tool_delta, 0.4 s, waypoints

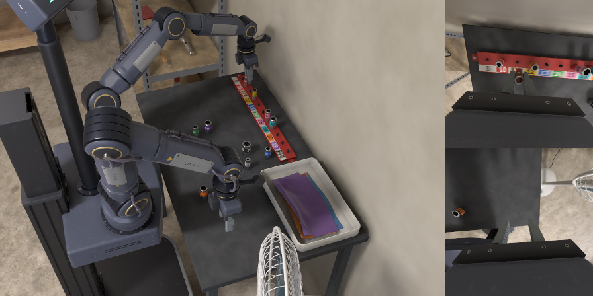R 8 1057 784, 0 100 0, 32 0 -95, 40. L 102 1123 1541, 9 100 3, 33 0 -95, 16. Base. Camera 1225, 0 70 71, 100 0 0

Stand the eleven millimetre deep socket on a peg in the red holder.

R500500500500500500500 L510495528500500500492 B500500500
